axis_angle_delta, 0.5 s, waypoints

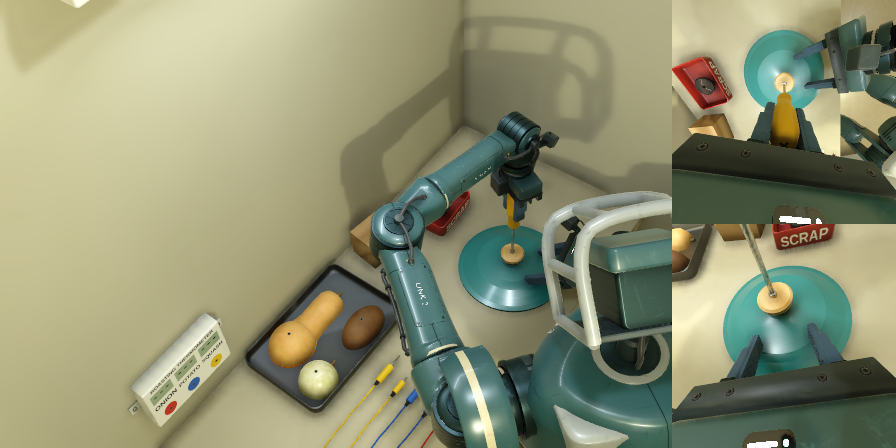R 465 -70 37, 50 56 -66, 74 -67 -1, 64. L 502 -24 199, -1 0 -100, -98 -17 1, 27. Base. Camera -491 410 1552, 62 -6 -78, -23 -97 -11

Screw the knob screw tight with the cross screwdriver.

right position: 0.0 0.0 -0.5; rotation: -0.44 0.89 0.05 0.8
left position: 0.4 -0.3 -0.3; rotation: 0.00 0.00 -1.00 59.0; gripper: 0.0
base: 0.0 0.0 0.0
